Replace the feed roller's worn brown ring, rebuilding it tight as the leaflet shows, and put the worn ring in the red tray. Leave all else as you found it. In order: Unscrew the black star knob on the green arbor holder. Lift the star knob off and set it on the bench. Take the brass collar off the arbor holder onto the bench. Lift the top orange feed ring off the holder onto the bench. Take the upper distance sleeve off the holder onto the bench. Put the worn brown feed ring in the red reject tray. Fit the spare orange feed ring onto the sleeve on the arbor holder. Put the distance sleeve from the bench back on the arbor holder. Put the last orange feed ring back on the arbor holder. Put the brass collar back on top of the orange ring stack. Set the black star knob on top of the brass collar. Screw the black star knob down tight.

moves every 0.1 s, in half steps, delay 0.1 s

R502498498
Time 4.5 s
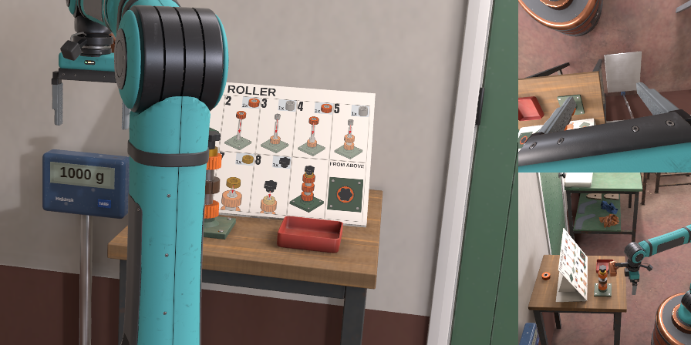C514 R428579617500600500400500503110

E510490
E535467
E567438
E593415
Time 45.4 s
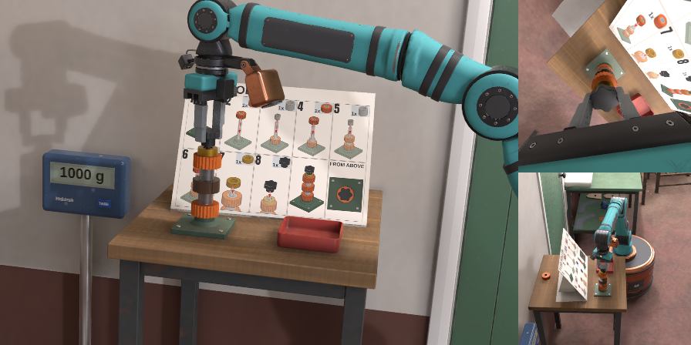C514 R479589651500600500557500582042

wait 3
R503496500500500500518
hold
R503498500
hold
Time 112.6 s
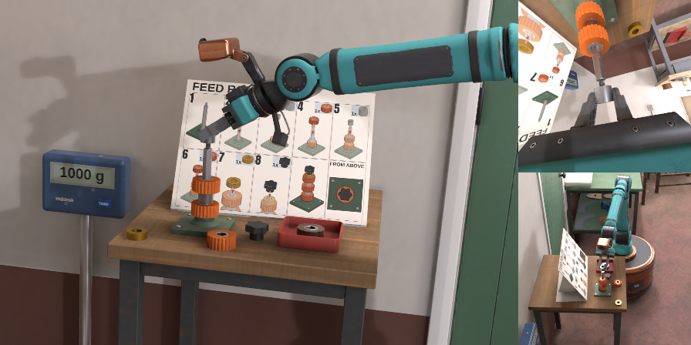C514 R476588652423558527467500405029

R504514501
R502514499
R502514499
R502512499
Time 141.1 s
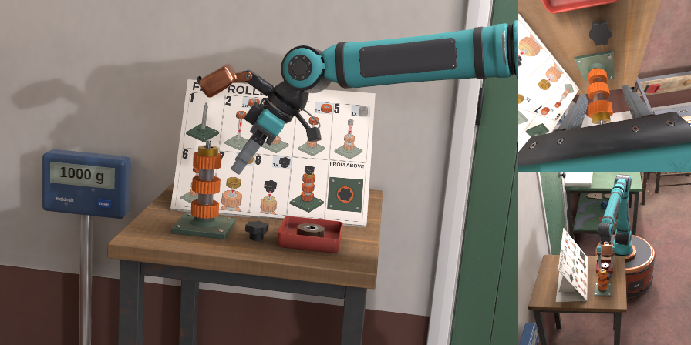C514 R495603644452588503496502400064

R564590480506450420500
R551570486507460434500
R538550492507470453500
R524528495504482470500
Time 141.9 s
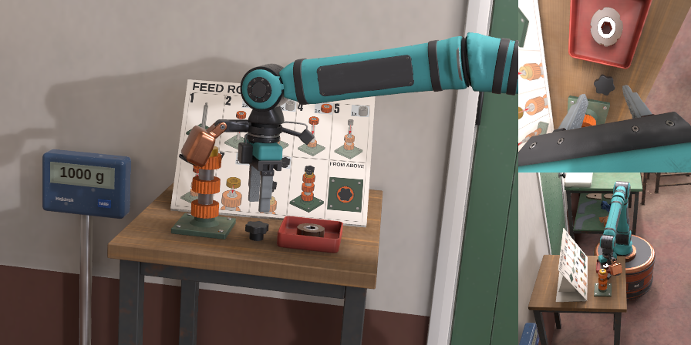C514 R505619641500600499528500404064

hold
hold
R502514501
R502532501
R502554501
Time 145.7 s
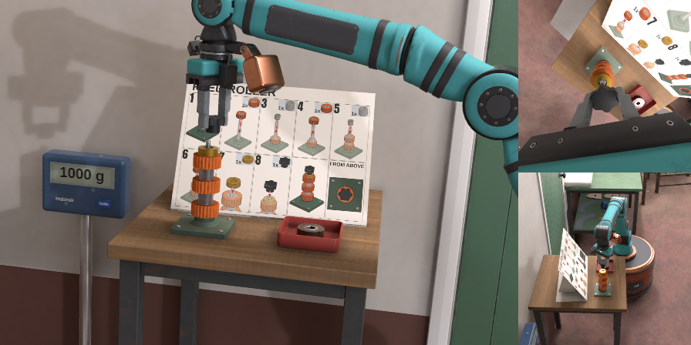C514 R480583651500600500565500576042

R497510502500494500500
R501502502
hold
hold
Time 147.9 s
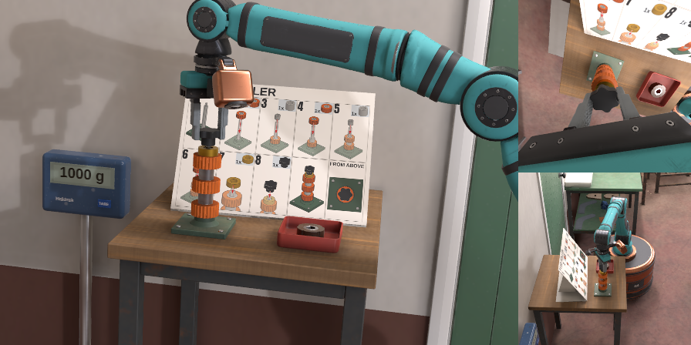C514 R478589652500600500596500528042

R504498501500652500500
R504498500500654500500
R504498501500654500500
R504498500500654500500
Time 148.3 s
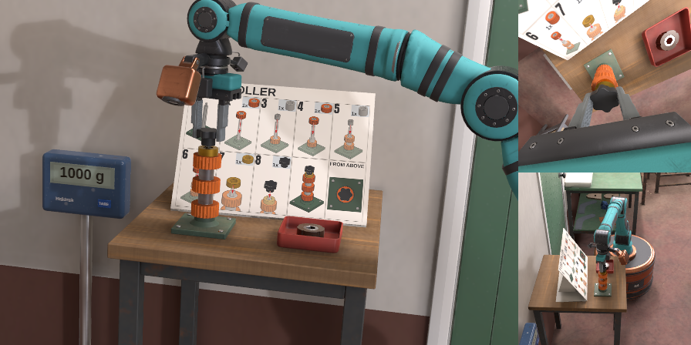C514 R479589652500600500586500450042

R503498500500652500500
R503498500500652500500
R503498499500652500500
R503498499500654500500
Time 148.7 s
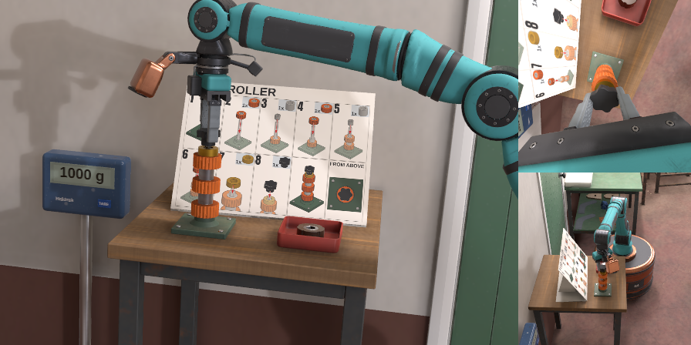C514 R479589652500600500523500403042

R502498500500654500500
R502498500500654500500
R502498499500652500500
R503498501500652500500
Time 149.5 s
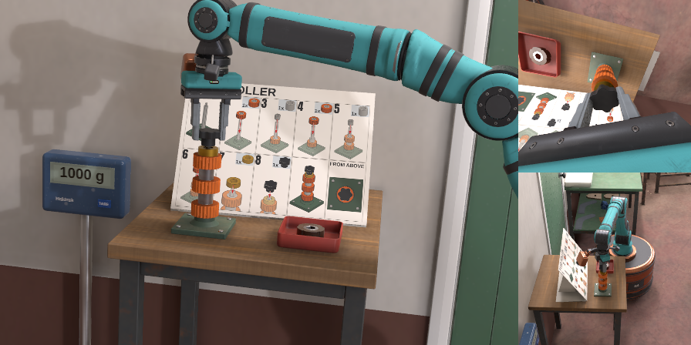C514 R479589651500600500402500482042

R502498500500652500500
R502498502500652500500
R503498501500652500500
R503498501500654500500
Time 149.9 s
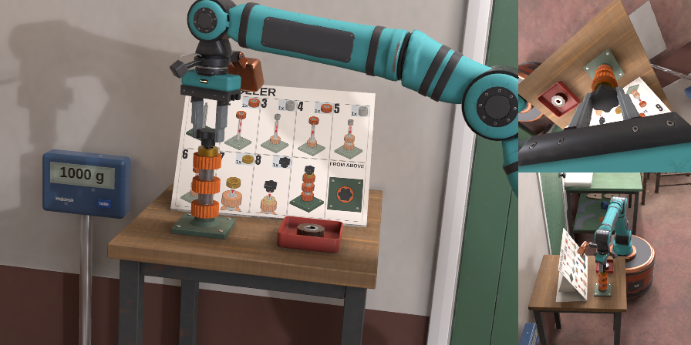C514 R478589651500600500419500559042

R501500501500654500500
R503498502500646500500
R504498502500608500500
R502498500500564500500
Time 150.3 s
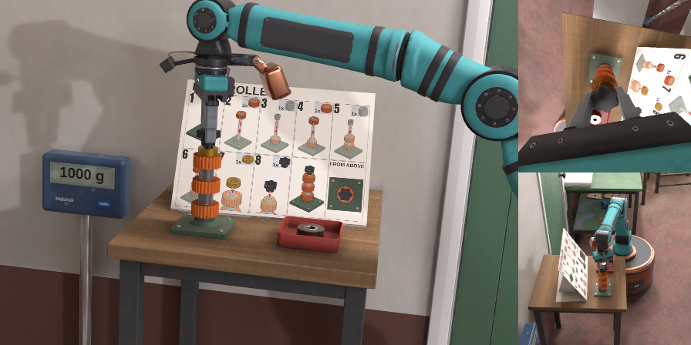C514 R478589652500600500486500599042

hold
hold
hold
hold
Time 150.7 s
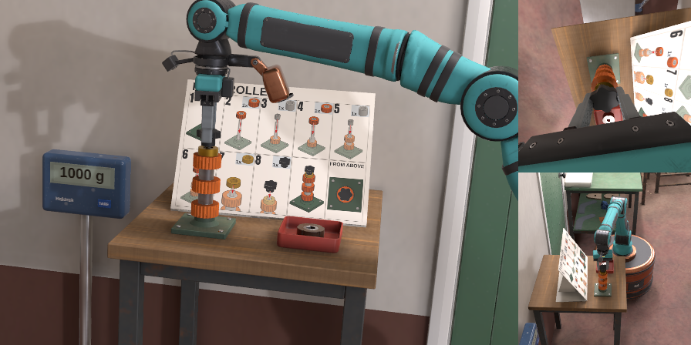C514 R478589652500600500505500600042

R502498502500500500518
hold
hold
hold
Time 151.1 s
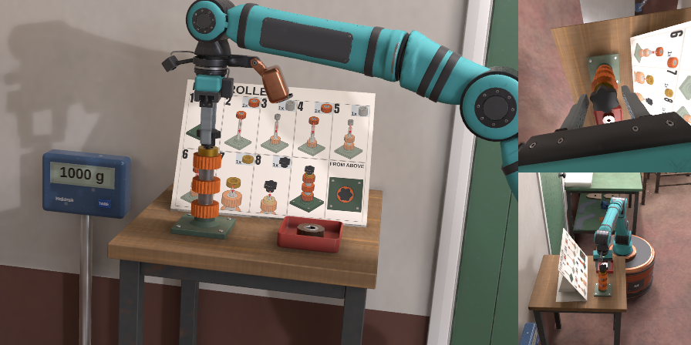C514 R478590652501600500505500600060

R504496500500492502500
R504498500500456502500
R504498500500412500500
R504498500500376500500
R502498500500358500500
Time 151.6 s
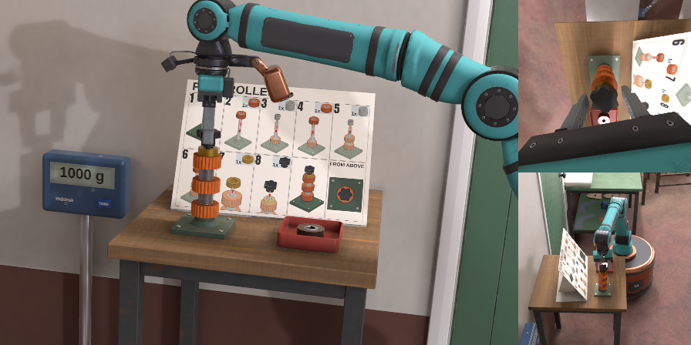C514 R478590652500600500488500599060

R502496501500350500500
R503496499500348500500
R503496500500348500500
R503496500500348500500
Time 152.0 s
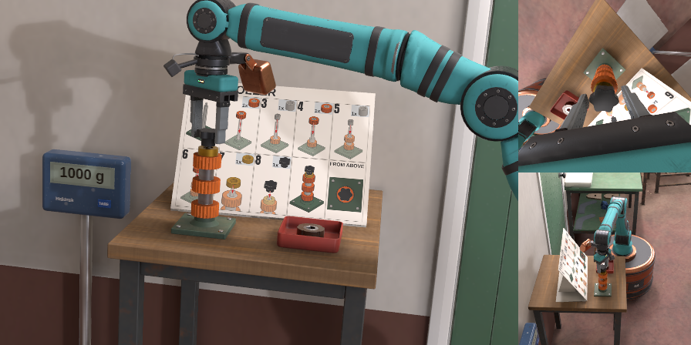C514 R478590652500600500417500555060

R503496501501348502500
R502496501501348502500
R502496500500350502500
R502496500500350502500
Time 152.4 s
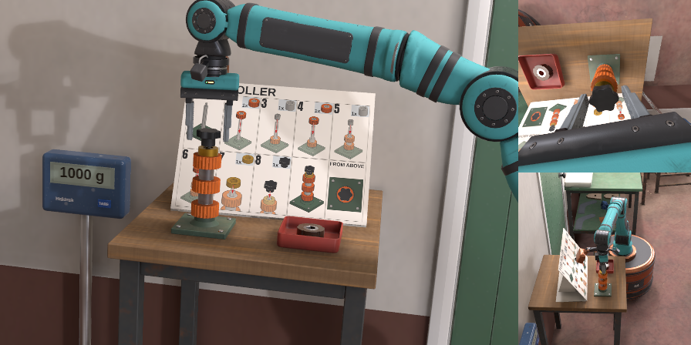C514 R478590652501600500401501488060

R502498501500350500500
R503498502500348500500
R504498501500348500500
R503496500498348501500
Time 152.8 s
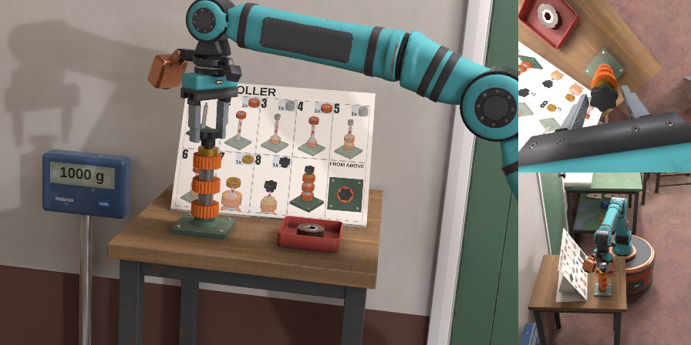C514 R478590652501600500440501420060

R503496501498348501500
R502496500498348500500
R502498500500348500500
R504498501500348500500
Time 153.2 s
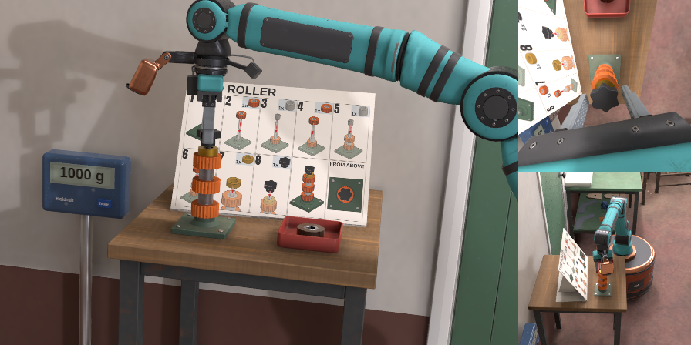C514 R478589652500600500526500403060

R504496501500350500500
R504496500498350499500
R503496500499350499500
R503498501499348498500
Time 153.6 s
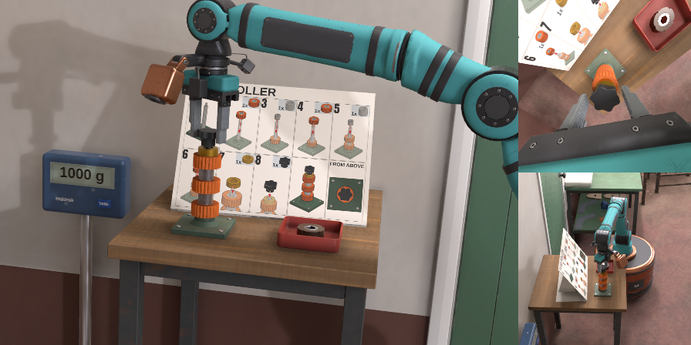C514 R478589652500600501582500443060

R503498501500348500500
R502498502500356500500
R502496500500394500500
R502496500498436500500
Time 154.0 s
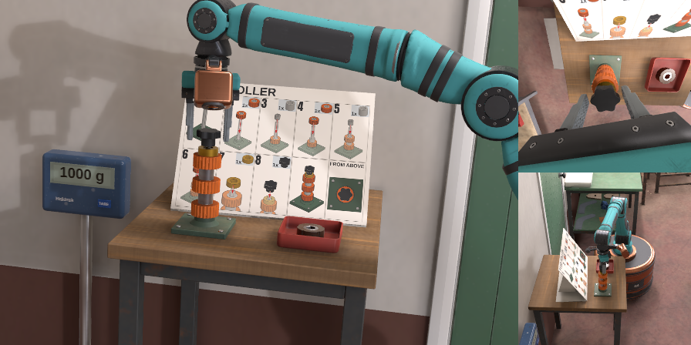C514 R478589652500600500598500519060

hold
hold
hold
hold
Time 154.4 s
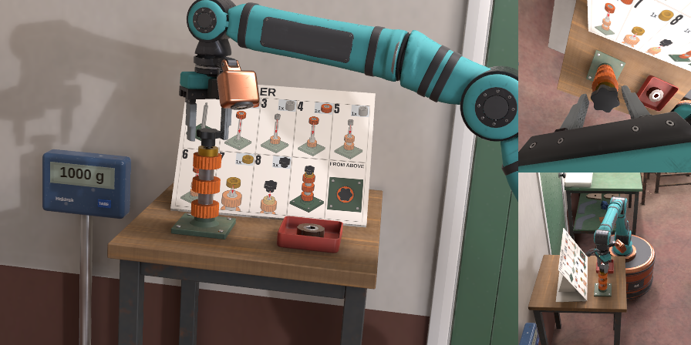C514 R478589652500600499589500546060

R504498500500502500460
R504498500502502501460
R504498500502500501460
R503498499500500500490
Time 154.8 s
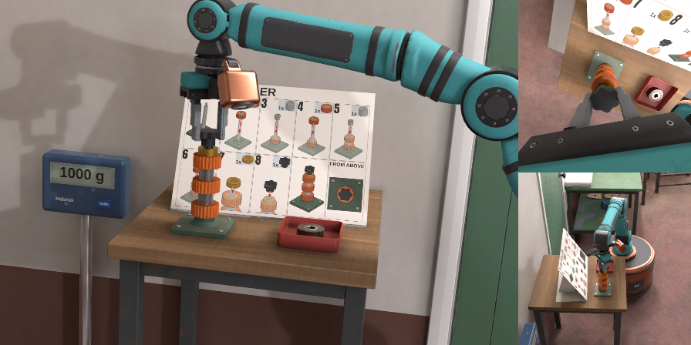C514 R478589652500600500589500545042

R503498499500500500490
R503498499500500500490
R503498499500508500500
R503498499500544500500
R503498499500588500500
R503498499500624500500
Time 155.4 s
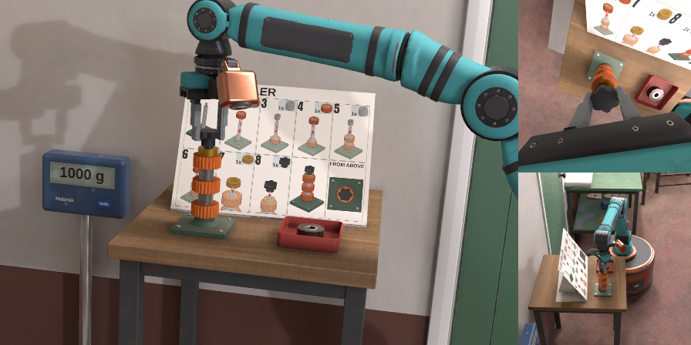C514 R478589652500600500591500541042

R503498499500644500500
R502498500500650500500
R500498500500652500500
R500498500500652500500
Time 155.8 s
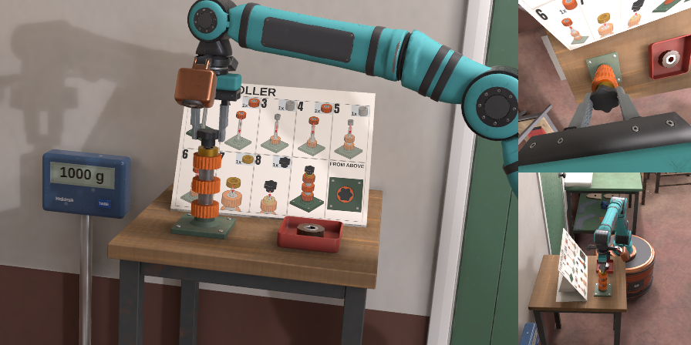C514 R479589652500600500597500474042

R500498500500652500500
R500498500500652500500
R500498500500652500500
R500498500500652500500
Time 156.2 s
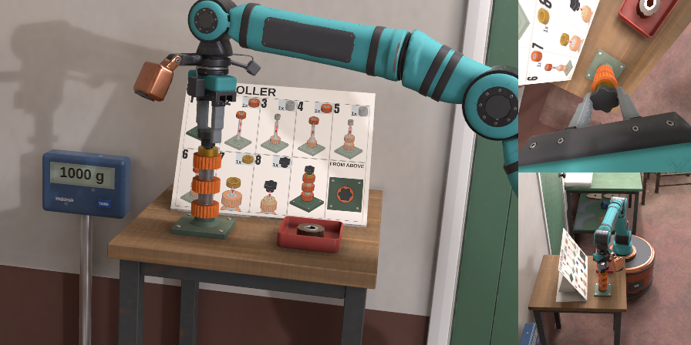C514 R479590652500600500548500412042

R500498500500652500500
R500498500500652500500
R500498500500652500500
R500498500500652500500
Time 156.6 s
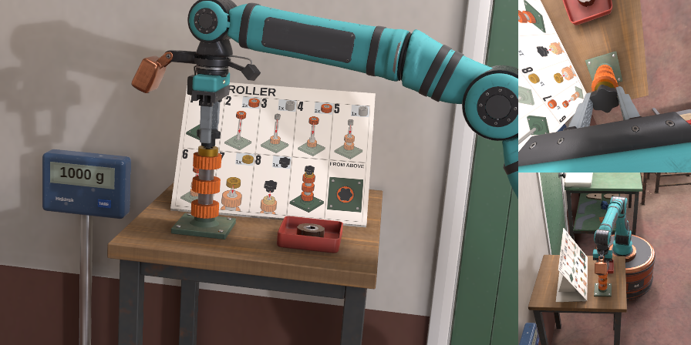C514 R479590651500600500461500408042

R500498500500652500500
R498498501500652500500
R499498502500652500500
R501498503500652500500
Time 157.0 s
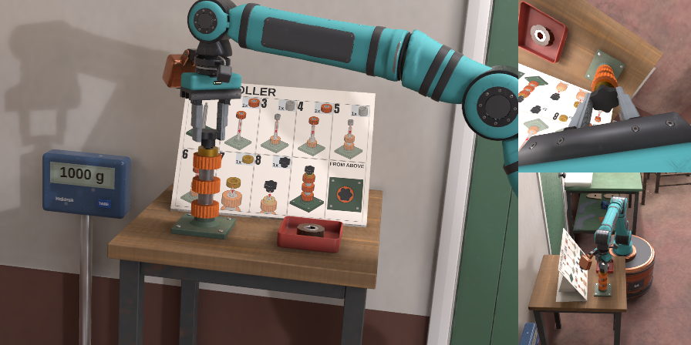C514 R479590651500600500411500455042

R501498502500652500500
R502498502500654500500
R500498502500654500500
R501498502500652500500
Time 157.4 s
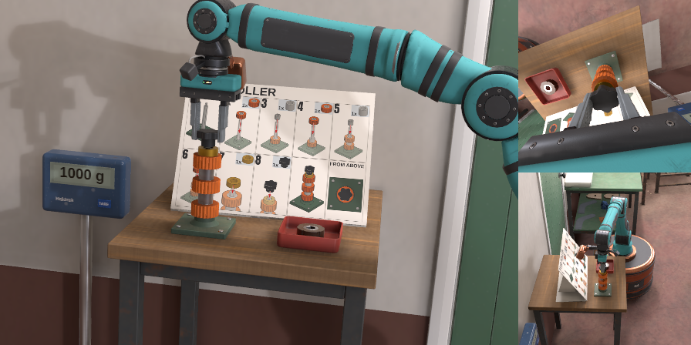C514 R478590651500600500406500533042

R501498502500652500500
R503498503500652500500
R503498502500646500500
R504498502499608502500
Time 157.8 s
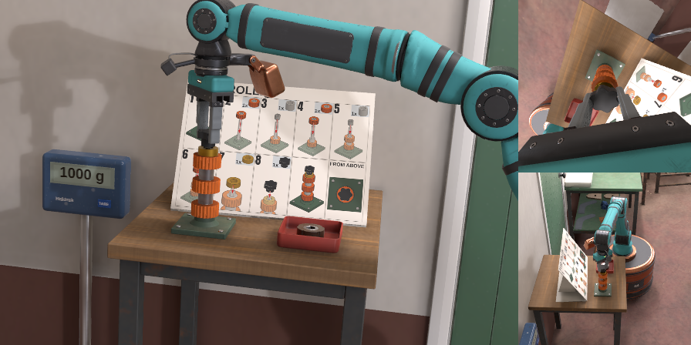C514 R478590651500600500459500591042

hold
R504498500500526500500
hold
hold
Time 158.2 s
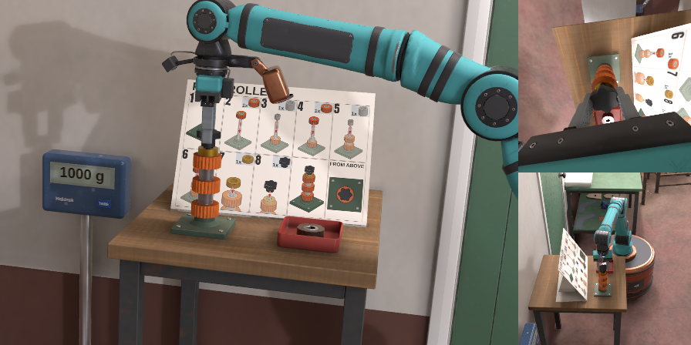C514 R478590652500600500505500600042

hold
R502498500500500500518
hold
hold
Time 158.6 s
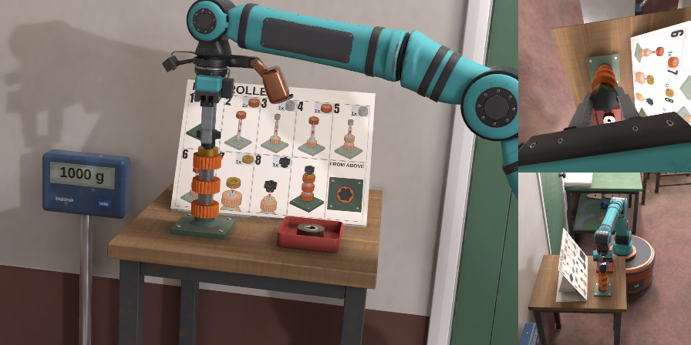C514 R478590652500600500506500600059

hold
R504498502500492502500
R504498502500456502500
R504496502500412500500
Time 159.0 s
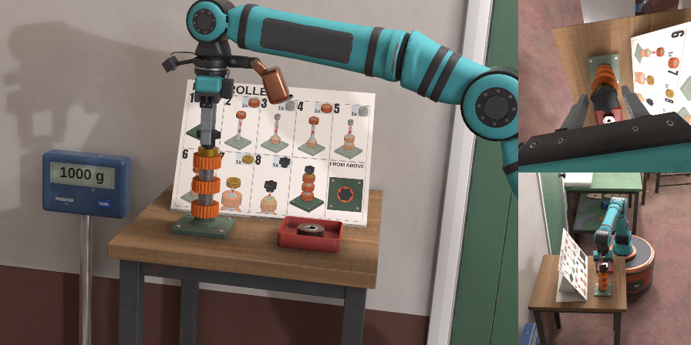C514 R478590652500600500504500600060

R504496500500376500500
R502496500500358500500
R502498501500350500500
R503496499500348500500
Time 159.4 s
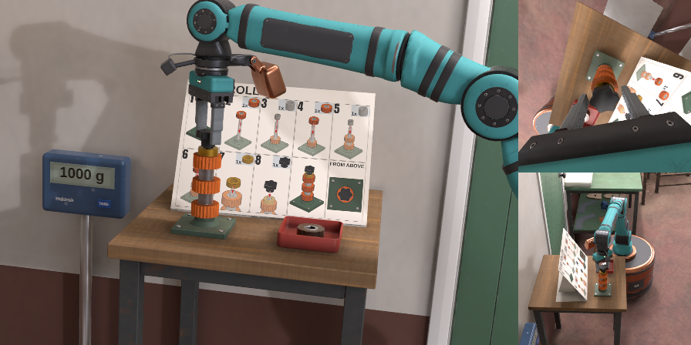C514 R478590652500600500445500584060

R503498500502348501500
R503496500501348502500
R503496501501348502500
R502496501501348502500
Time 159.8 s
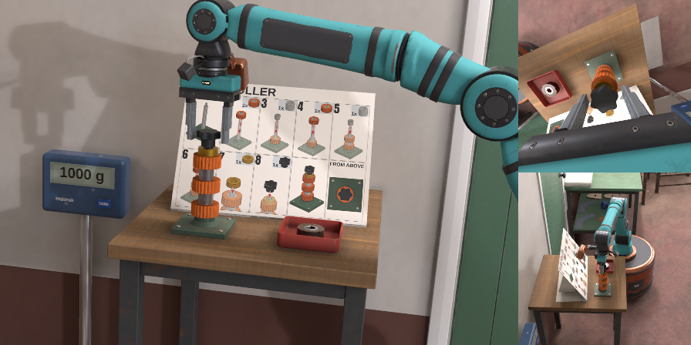C514 R478590652500600500402500518060

R502498500500348500500
R504496500500350500500
R504496499500350500500
R504496500499350502500
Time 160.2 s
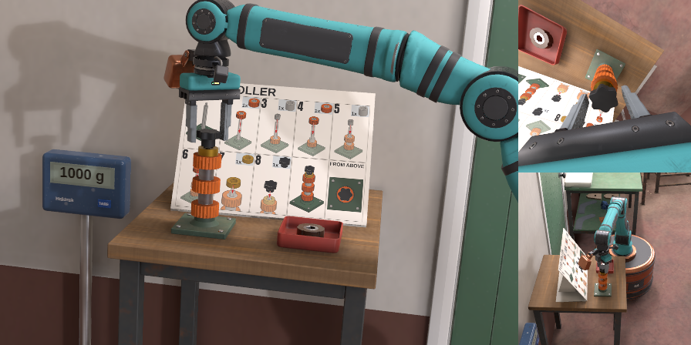C514 R478590652501600500425501434060

R503496500499348502500
R503496500498348501500
R503498501498348501500
R502498501500348500500
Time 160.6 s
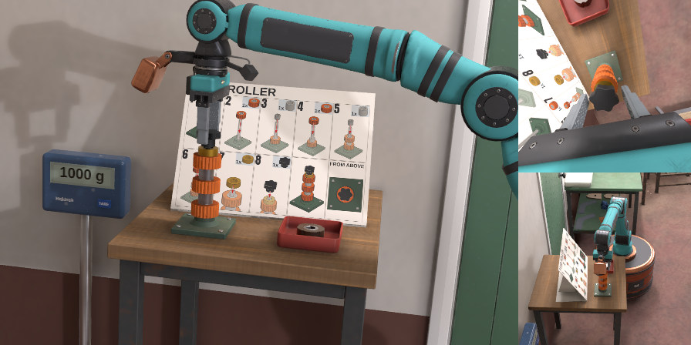C514 R478590651500600500496500400060

R502498502500348500500
R502496500500348500500
R502496501498348499500
R504496500498350499500
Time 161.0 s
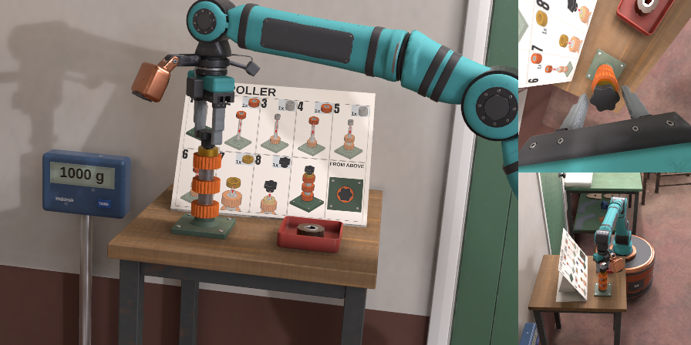C514 R478590652500600501562500421060

R504498501500350500500
R503498501500350500500
R503498501500348500500
R502496500500356500500
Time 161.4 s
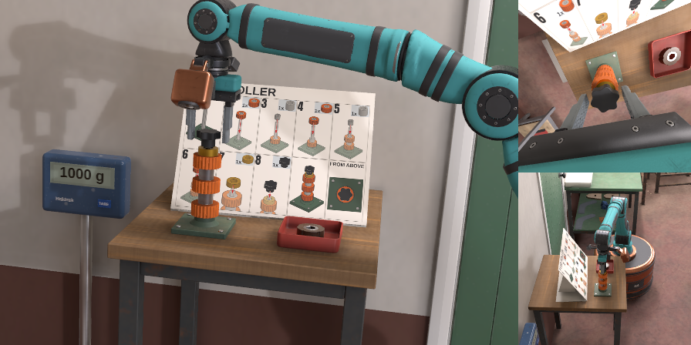C514 R478590652500600501599500489060

R502496500500392500500
hold
hold
hold
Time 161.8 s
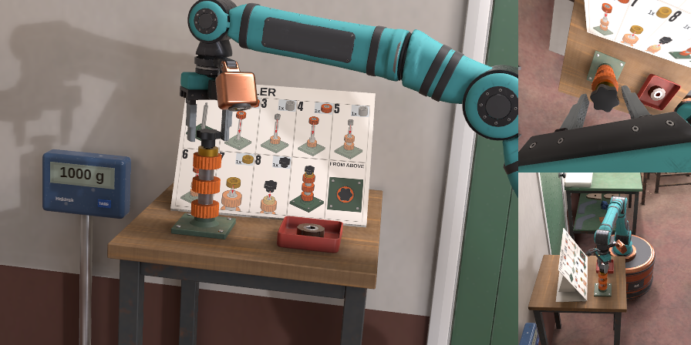C514 R478590652499600500590500544060

hold
hold
R504498502500500500460
R504498502500500500460
